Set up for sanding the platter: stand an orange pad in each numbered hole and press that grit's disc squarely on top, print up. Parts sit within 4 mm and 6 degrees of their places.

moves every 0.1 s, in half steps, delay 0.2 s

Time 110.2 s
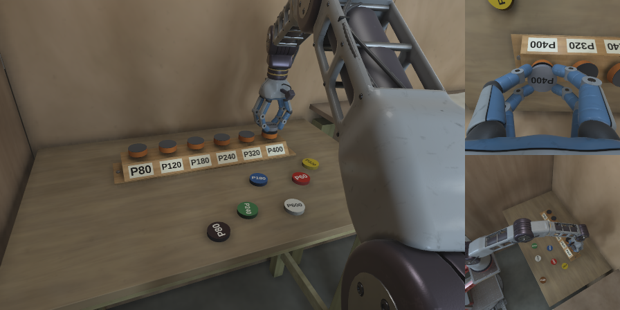C530 R540595465500600500411500455030t520477646i518523645m482523645r482477645e543501375

R500514500i502471488m502471488r502529488
R500510500i502471488m502471488r502529488
Ri502471488m502470488r502529488
R500502500i502471488m502471488r502529488
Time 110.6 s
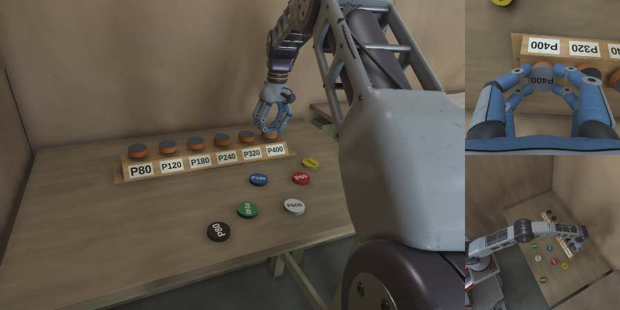C530 R540597465500600501411501454030t520477646i518523645m482523645r482477645e543501376

R500494500i502471488m502471488r502529488
R500488500t498521492i502471488m502470487r502529488
R500484500i502471488m502470487r502529488
R500488500i502471488m502471488r502529488
Ri502471488m502471488r502529488
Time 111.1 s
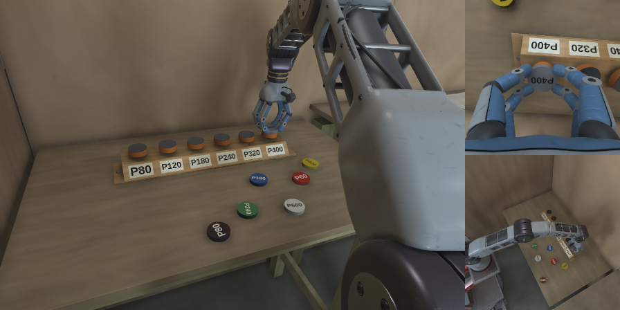C530 R540595465500600500411501454030t519477646i518523645m482523645r482477645e543500375

R500496500i502471488m502471487r503529488
Ri503471488m503470487r503529488
Ri503471488m503470487r503529488
Ri503471488m503470487r503529488
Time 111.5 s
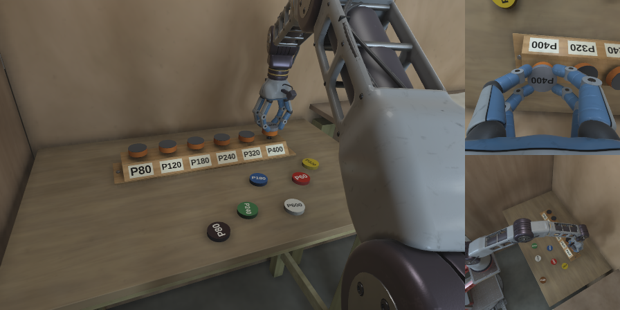C530 R540594465500600500411500454030t519477646i518523645m482523645r482477645e543500375

R498502501t499516494i502477491m502477491r502522492
R498512501t499505498i501492498m501492498r501508498
R499520498t500499500i500500501m500500501r500500501
R499518498i500501500m500501500r500500499
R500508500r500500499
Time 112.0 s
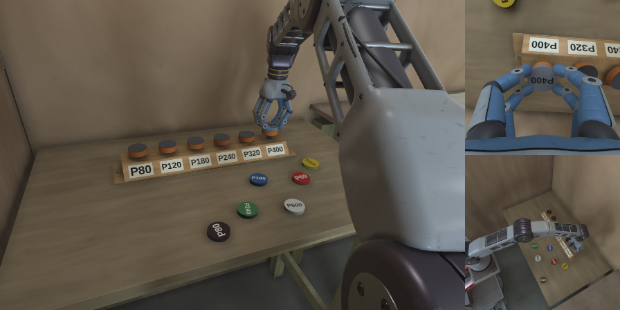C530 R540595465500600500411501454032t519476646i518524645m482523646r482476646e543501376

Rt500500499i500500499m500500499r500500499
Rt500498500i500502500m500502500r500498500
R500500500t499493500i500507500m500508500r500493500
R500496500t499488501i500513501m500513501r500487501
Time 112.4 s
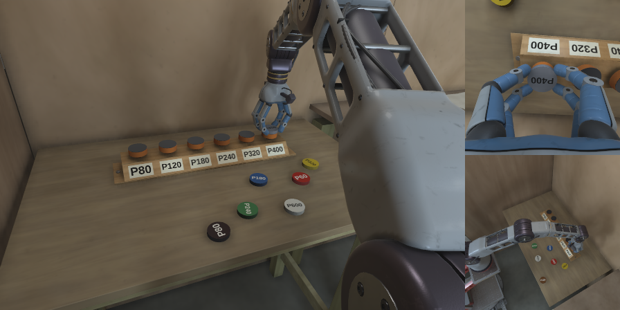C530 R540597465500600500411500454036t520474646i518526645m482525646r482474645e543501376

R500482500t499487501i500514501m500514501r500486501
R505470497500504500500i500509501
R531472478500534500500r500496500
R560484460500566500500
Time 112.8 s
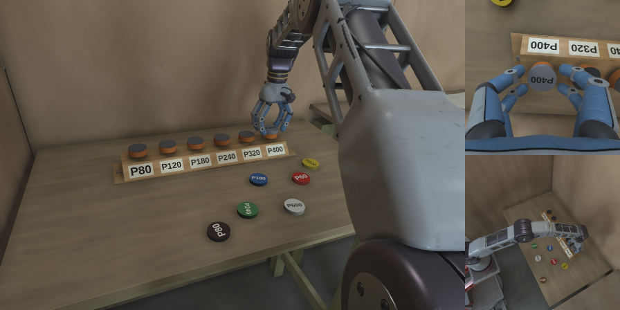C530 R540595465500600500411500454061t519461647i518539646m482538647r482462646e543500375

R576492448498584501500
R578500447498588501500
R578510447500590500500
R577522446500588500500
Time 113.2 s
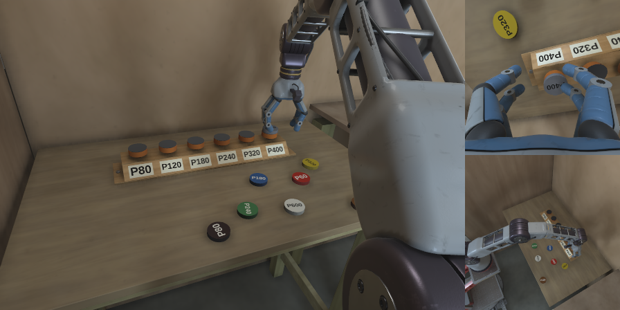C530 R552592457500600500400500498065t518459647i518540647m482541647r482459646e550490369

R570540450500580500500
R561554459499568498500
R542562473499546498500
R521556485500526500500
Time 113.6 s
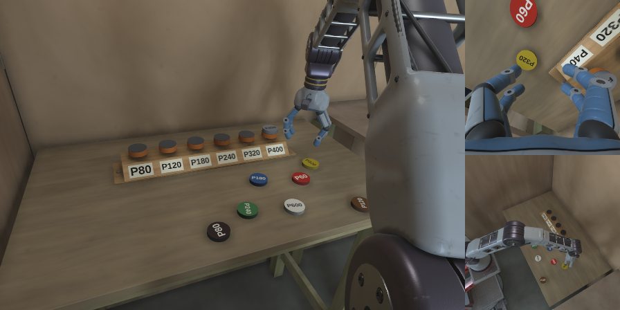C530 R568599446500600500419500559065t518459647i518540647m482541647r482459646e558486365

R508538494
R502520499500504500500
R500506500
hold
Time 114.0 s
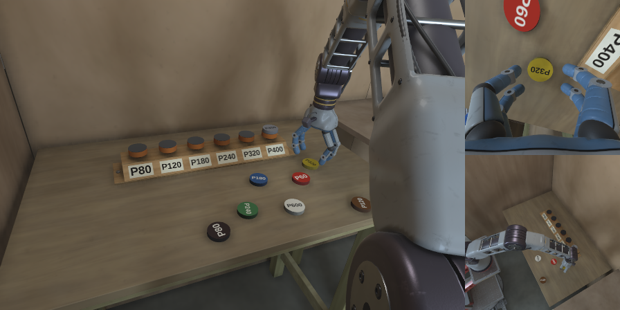C530 R571607444500600500427500568065t518459647i518540647m482541647r482459646e559489367

hold
hold
R498514494t500502500i500498500m500498500r500502500
R497526490t500505500i500495500m500495500r500505500
R499530491t500509500i500491500m500491500r500509500
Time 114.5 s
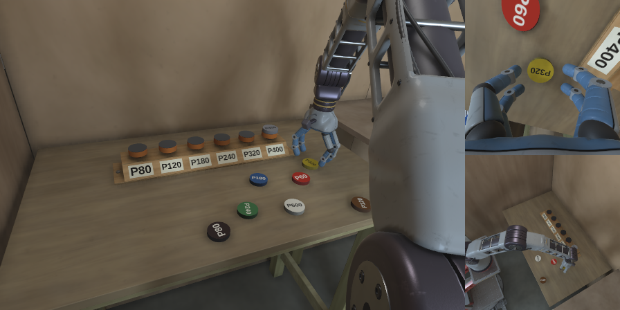C530 R571608444500600500427500568065t518459647i518540647m482541647r482459646e559489367

R500520497t500510500i500489500m500489500r500511500
R502510499t500511500i500488500m500489500r500512500
R500502500t500511500i500489500m500488500r500511500
Rt500506498i500492498m500491498r500508498
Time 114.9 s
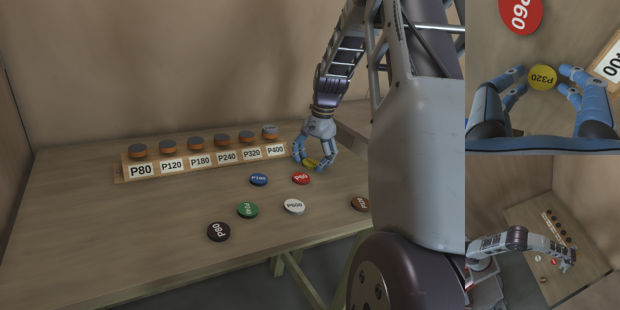C530 R571613442500600500427500568046t518469647i518531647m482532647r482469646e560490368

Rt500513496i500481494m500480494r500518494
Rt500520492i500470487m500470487r500529488
R500496500t500521492i500470487m500470487r500530487
R500478500r500530487
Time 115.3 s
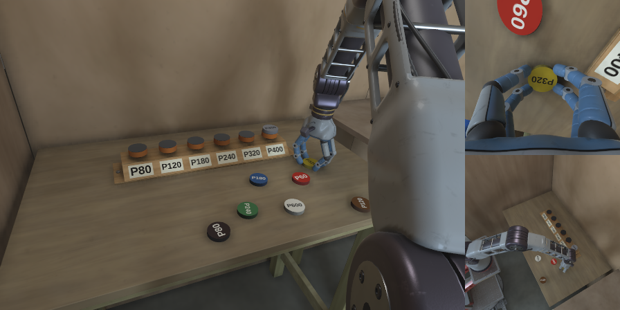C530 R571613442500600500427500568031t519476646i518524646m482524646r482476646e560491369

R496452501500496500500m500472488
R480420507500484500500r500530488
R458400513500466500500
R431406520500446500500
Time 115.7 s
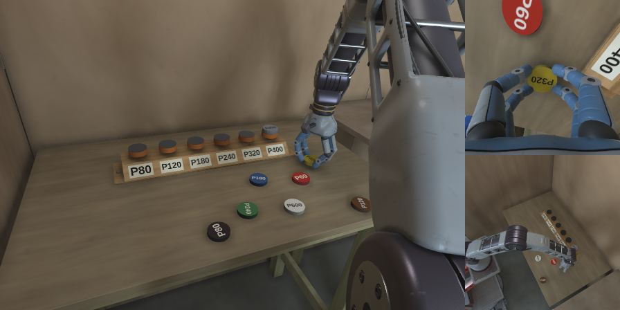C530 R570607442500600500425500567030t519477646i518523645m482523645r482476645e558486365

R408430526500428500500
R394462534500416500500
R388482536500412500500
R385498535500410500500
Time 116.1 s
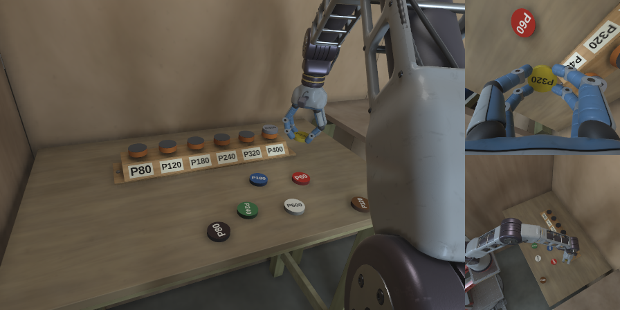C530 R555589447500600501405500531030t519477646i518523645m482523645r482476645e549482363

R387500534500410500500
R391510533500414500500
R402516531500422500500
R438522520500450500500
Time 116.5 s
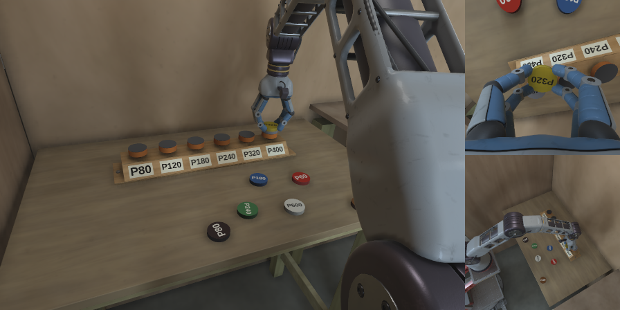C530 R532589454500600500405500469030t519477646i518523645m482523645r482477645e538489368

R473524510501478502500
R497516502
R500508500
R500502500500500500500
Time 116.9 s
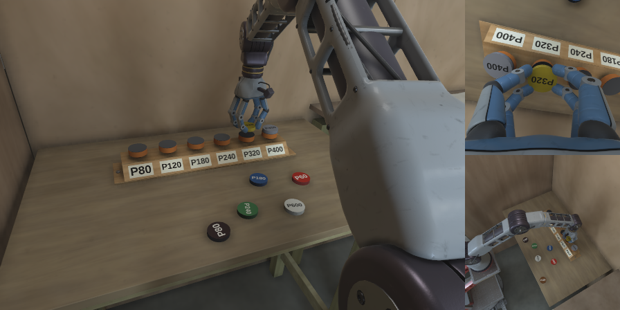C530 R521593458500600500419500442030t519477646i518523645m482523645r482477645e533494371

hold
R500500500
hold
hold
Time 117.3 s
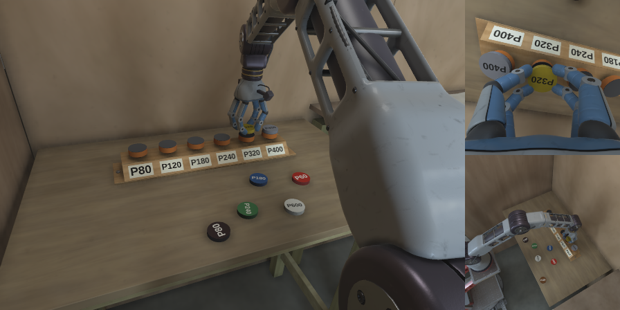C530 R521594458500600500419500441030t519477646i518523645m482523645r482477645e533494371

hold
R503504500500502500500
R503510500
R503514500500502500500
R500514500
R500516500
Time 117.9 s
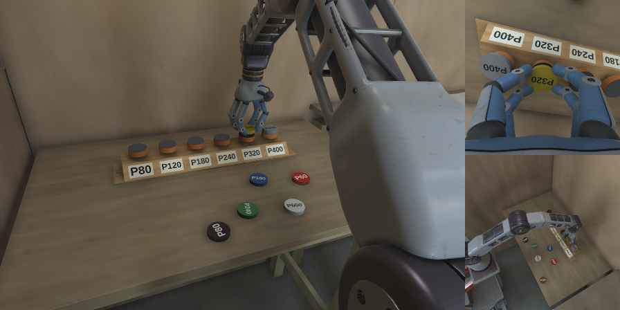C530 R521595458500600500418500442030t519477646i518523645m482523645r482477645e534495371

R500516500
R500510500
hold
R500502500
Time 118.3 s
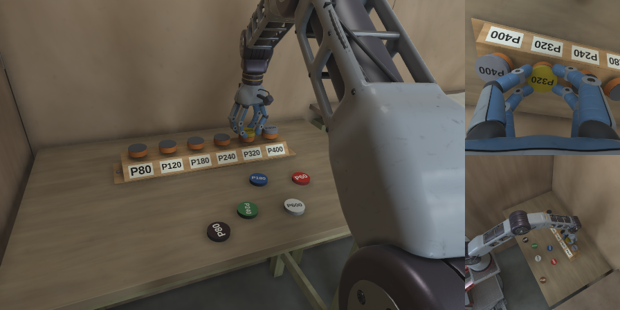C530 R521597458500600500418500442030t519478645i518523645m482523645r482477645e534495372

R500494500
R500486500
R500482500t499520492i501471488m501472488r501530487
R500488500
R500494500i501471488m501472488r501530487
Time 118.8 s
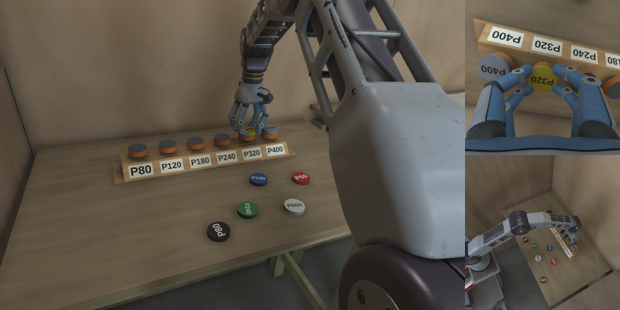C530 R521595458500600500418500442030t519477645i518523645m482523645r482477645e534494371

Ri501471488m501472488r501530487
Ri501471488m501472488r501530487
Ri501471488m501471488r501530487
Ri501471488m501471488r501530487
R500502500t499515495i501478492m501478493r501523492
R500510500t500505499i500492498m500492498r500508498
R500520500t500499500i500500501m500499500r500500501
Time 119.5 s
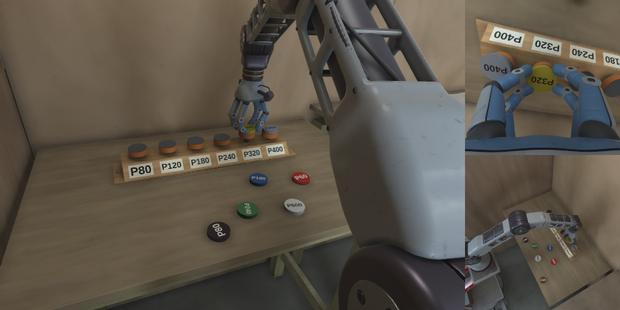C530 R521594458500600500418500442030t519477645i518523645m482523645r482477645e534494371

R500518500i500501500m500500499r500499500
Rt500500499m500500499
Rt500500499i500500499m500500499r500500499
Rt500498500i500502499m500502500r500498499
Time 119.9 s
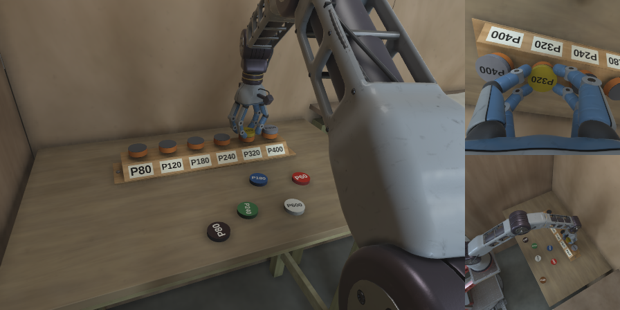C530 R521597458500600500418500442034t519475646i518525646m482525646r482474646e534495371

Rt500493501i500507500m500507501r500493500
R500496500t499487501i500513500m500513501r500488500
R503480498t499486501i500513501m500514501r500487501
R510468493
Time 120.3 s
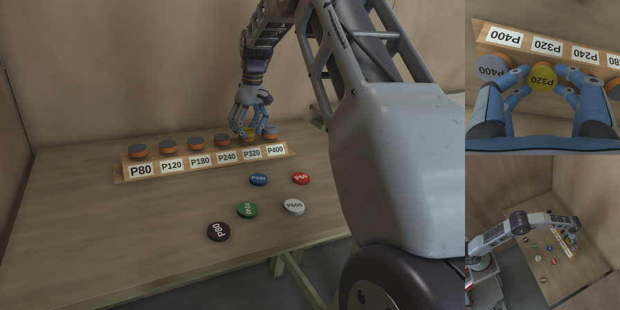C530 R521597458500600500418500442043t519471646i518529646m482529646r482470646e534495371

R540472467500498500500t500496500m500504500
R572486439500494500500i500502500
R594494421500494500500
R597498419500494500500
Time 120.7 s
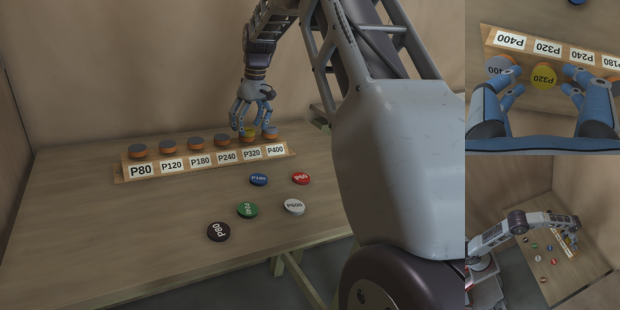C530 R529592451500600500419500441065t518459647i518540647m482541647r482460646e538487366

R597500416500494500500
R599500415499494498500
R600502417499494498500
R602502415499494498500
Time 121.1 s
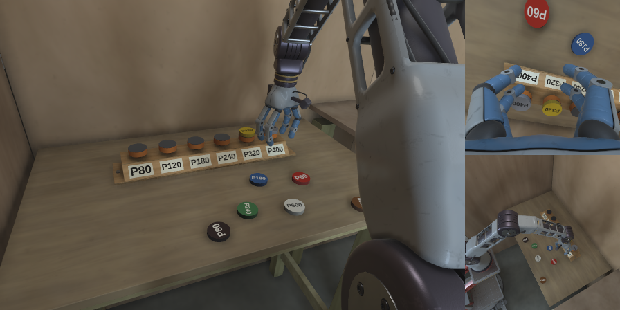C530 R546592437500600501422500438066t518459647i518541646m482540647r482459646e548474356

R602508415498494501500
R600512417498492501500
R599520418499492498500
R596524417499494498500
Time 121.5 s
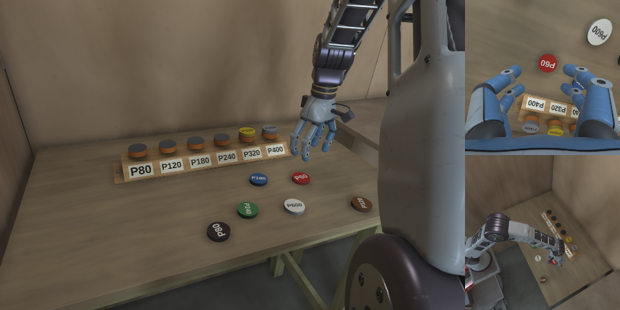C530 R567593419499600500424500435066t518459647i518541646m482540647r482459646e558467347

R592536422499496498500
R583544431499496498500
R560552450499496498500
R537550469
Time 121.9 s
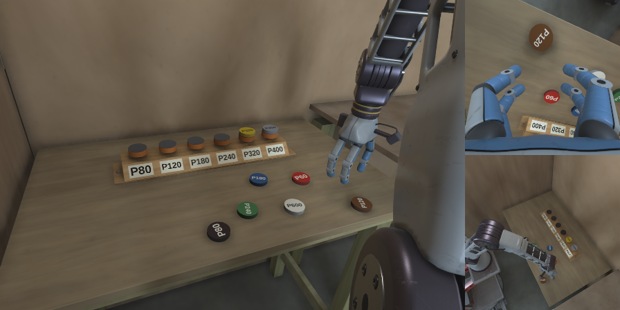C530 R586599403500600500427500431066t518459647i518541646m482540647r482459646e568465342

R515538487
R505520497
hold
hold
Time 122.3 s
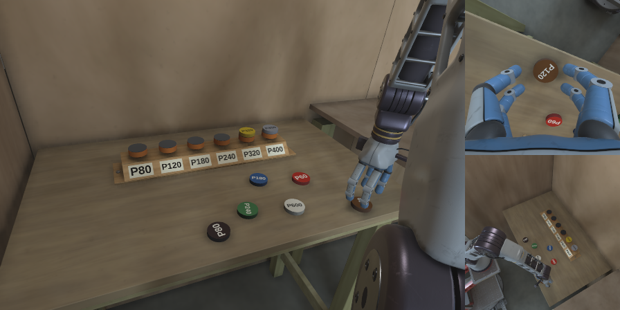C530 R593607397500600500428500430066t518459647i518541646m482540647r482459646e572468344

hold
R497516495t500504500i500496500m500496500r500504500
R493530490t500507500i500493500m500493500r500507500
R493532493t500510500i500490500m500490500r500510500
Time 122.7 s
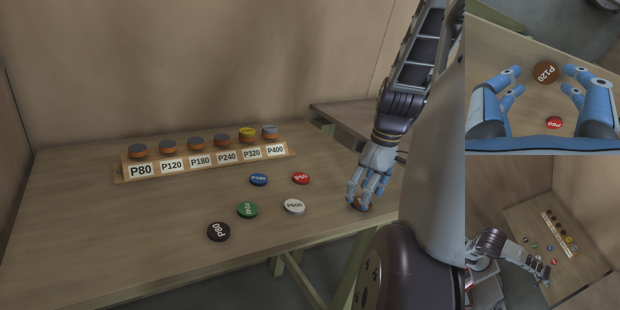C530 R593609397500600500428500430065t518460647i518540646m482540647r482460646e572469345

R496522498t500511500i500489500m500489500r500511500
R500512500t500511500i500488500m500488500r500512500
Rt500502500i500497500m500497500r500503500
Rt500509498i500485497m500485497r500515497
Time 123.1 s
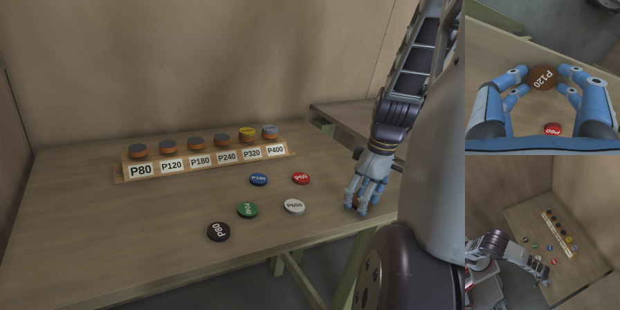C530 R592613396500600500428500430042t518473647i518530646m482530647r482470646e572471347

Rt500518494i500473491m500473491r500527491
Rt500524491i500466487m500467487r500533487
R499504498i500471488m500471488
R497486500t500521492
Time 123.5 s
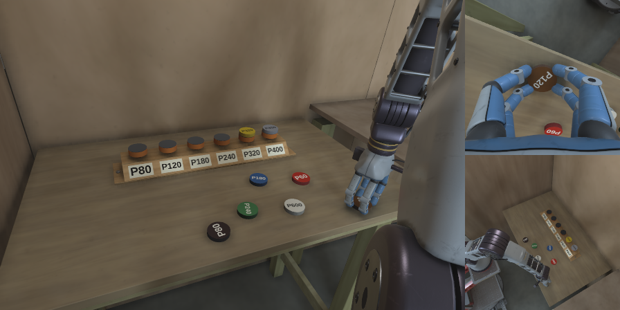C530 R592613396500600500428500430031t519476646i518523645m482523645r482477645e572471347

R493462500
R470430509500508500500t499520492
R441416517500516500500
R413422525500522500500t498519492i500473489m500473489r500528489
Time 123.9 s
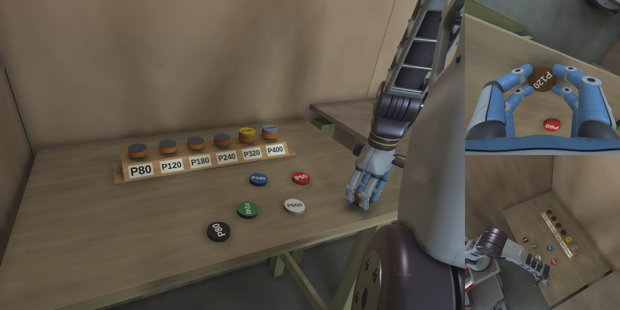C530 R590606397500600500427500432029t520477646i518523645m482523645r482477645e569467343

R399440530500526500500
R388458533498530501500
R384468533500532503500
R382478535501532502500
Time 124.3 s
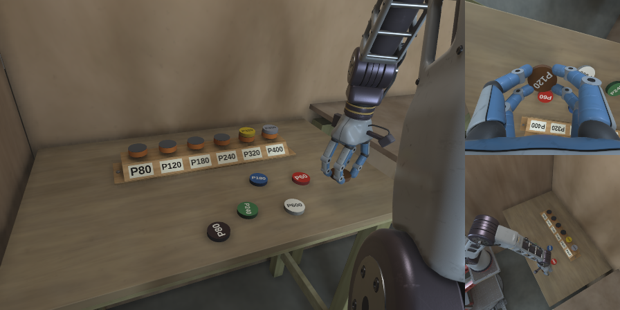C530 R570592403501600500416501446030t519477646i518523645m482523645r482477645e557461338

R382484537501530502500
R381492536498532501500
R381494536498532501500
R381498536501532502500
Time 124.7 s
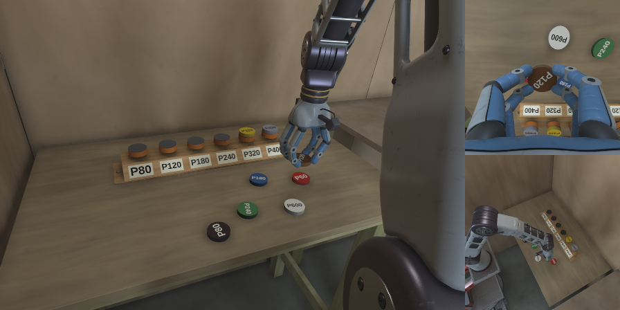C530 R546589410501600500406501466030t519477646i518523645m482523645r482477645e546462340

R381500536501532502500
R379500537501532502500
R379500537500532500500
R381500536500532500500
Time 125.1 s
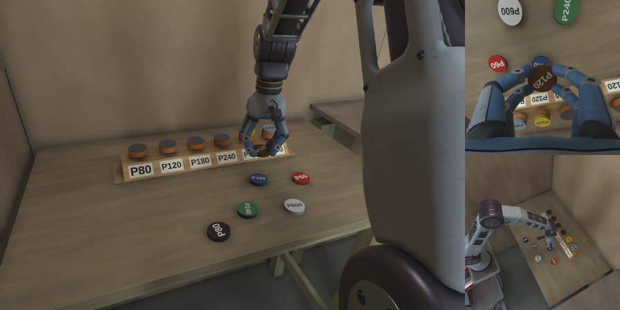C530 R521589417501600500401501488030t519477646i518523645m482523645r482477645e535466345

R381500536500532503500
R379500537501532502500t499520492i501472488m501472488r501529488
R379502537501532502500
R381504536501532502500
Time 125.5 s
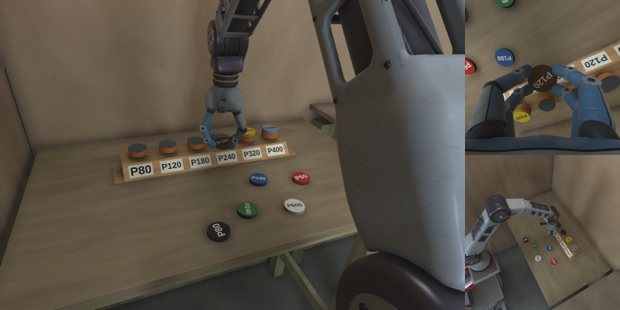C530 R497589425501600500401501511030t519477646i518523645m482523645r482477645e523473350

R385504535501530502500
R388510533500530500500
R400514529500526500500
R435520519501516502500
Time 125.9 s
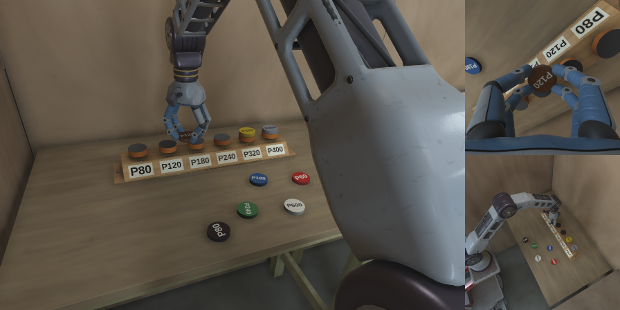C530 R473590432501600500405501532030t519477646i518523645m482523645r482477645e510484356

R473520510501508502500
R495514503i501472488m501472488r501528488
Ri501473488m501472488r501528488
Ri501473488m501472488r501528488
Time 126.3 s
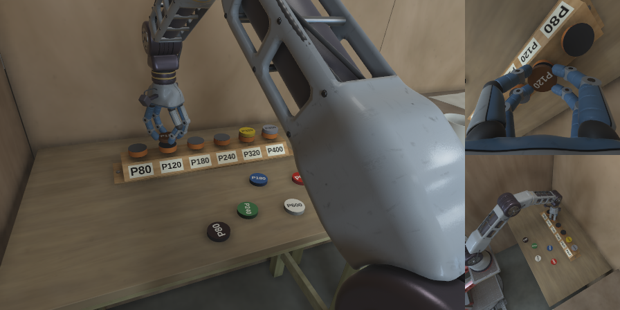C530 R464594435501600500408501540030t519477646i518523645m482523645r482477645e505490359

R500500500i501472488m501472488r501528488
Ri501472489m501472488r501528488
Ri501472488m501472488r501529488
Ri501472488m501472488r501529488
Ri501472488m501472488r501528488
R500502500i501472488m501472488r501528488
R500506503500496500500i501472488m501472488r501528488
